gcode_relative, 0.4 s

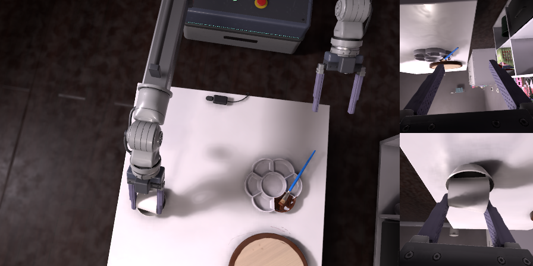R 996 -194 42, 61 2 -79, 2 100 4, 55. L 679 236 96, 82 9 -56, -10 99 0, 80. Camera 979 -62 972, -20 -3 -98, -15 99 0

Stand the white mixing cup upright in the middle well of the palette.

T1 G91 G1 X0.0 Y0.2 Z13.5 A0.6 B-5.3 C4.3 S52.3
